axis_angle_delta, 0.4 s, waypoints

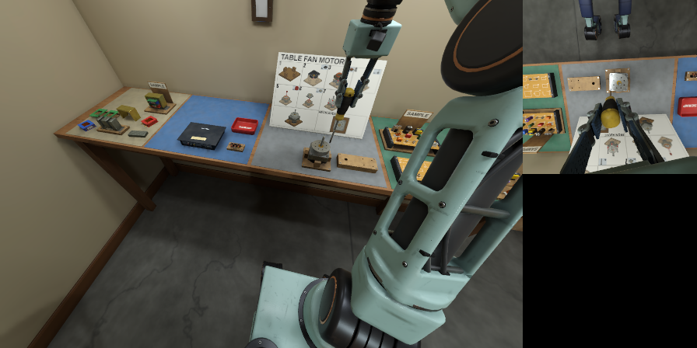R 554 14 245, 0 -2 -100, -21 98 -2, 31. Base. Camera -6 152 522, 61 14 -78, 22 -98 0

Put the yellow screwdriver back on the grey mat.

position: 0.8 -0.5 0.9; rotation: -0.07 0.02 1.00 38.4; gripper: 0.0
base: 0.0 0.0 0.0
